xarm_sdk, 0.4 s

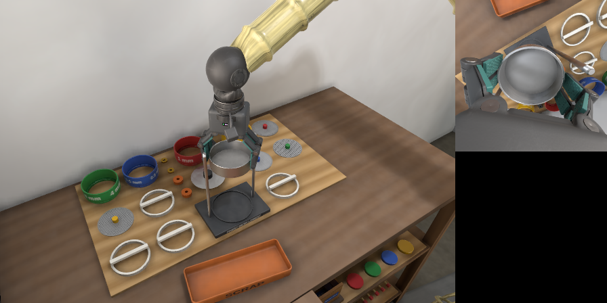R 714 -38 205, 0 0 -100, 97 24 0, 102. Base. Camera 424 496 748, 37 -66 -65, -88 -47 -3
arm.set_servo_cartesian([713.8, -38.4, 204.5, -180.0, 0.1, 104.1])
arm.set_gripper_position(777)
base.move(0.0, 0.0, 0.0)

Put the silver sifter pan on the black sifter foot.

arm.set_servo_cartesian([713.4, -37.9, 109.3, -180.2, 0.1, 104.1])
arm.set_gripper_position(697)
base.move(0.1, 0.0, 0.0)
